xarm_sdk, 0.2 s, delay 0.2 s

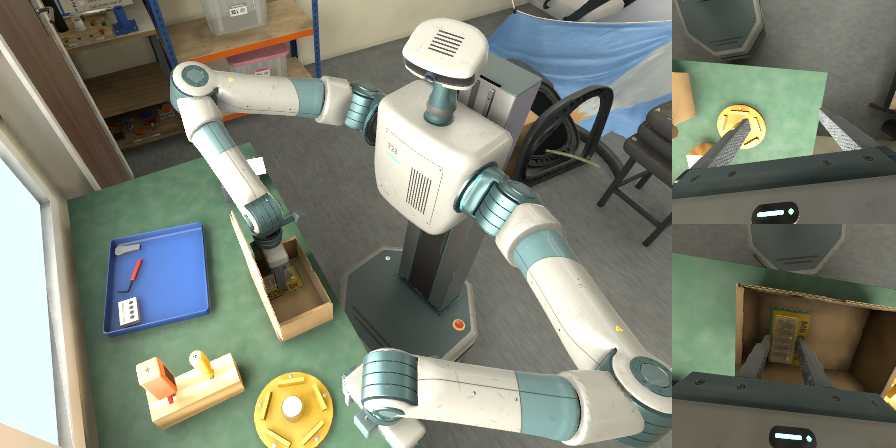R 483 -99 839, 0 0 -100, 22 97 0, 49. L 565 370 999, 0 0 -100, 0 100 0, 128. Base. Camera 728 472 1815, -38 -49 -78, -78 63 -1
right.set_servo_cartesian([483.4, -98.6, 839.0, -179.8, 0.2, 167.1])
right.set_gripper_position(325)
left.set_servo_cartesian([565.2, 370.5, 999.5, -179.9, -0.2, -179.9])
left.set_gripper_position(850)
base.move(0.0, 0.0, 0.0)

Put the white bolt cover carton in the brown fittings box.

right.set_servo_cartesian([465.5, -132.7, 933.0, -179.9, 0.3, 167.2])
left.set_servo_cartesian([564.7, 370.8, 999.7, -179.9, -0.1, -179.9])
base.move(0.0, -0.1, 0.0)
